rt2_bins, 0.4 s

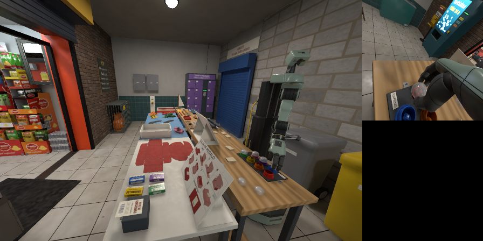R 484 -429 87, 1 -1 -100, 69 -73 2, 41, tips 19 24 149, 31 84 150, 8 84 150, -13 51 67. Base. Camera 1046 -1124 565, -95 14 -28, 14 99 2

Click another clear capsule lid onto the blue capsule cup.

0 96 151 113 129 128 122 197 128 128 128 128 128 128 128 128 128 128 128 128 128 128 128
